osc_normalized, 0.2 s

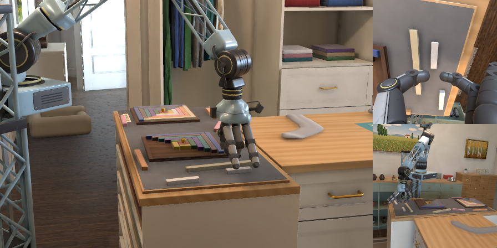R 347 -636 72, 0 0 -100, -58 -82 0, 21, tips 0 -23 158, 30 122 159, 0 21 160, -30 124 157. Base. Camera -916 -1480 575, 75 60 -26, 63 -78 0

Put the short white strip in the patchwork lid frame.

[0.001, -0.002, -0.057, 0.000, 0.000, 0.000, 0.73, 0.000, 0.000, 0.000, 0.000, 0.000, 0.000, 0.000, 0.000, 0.000, 0.000, 0.000, 0.000, 0.000, 0.000, 0.000]
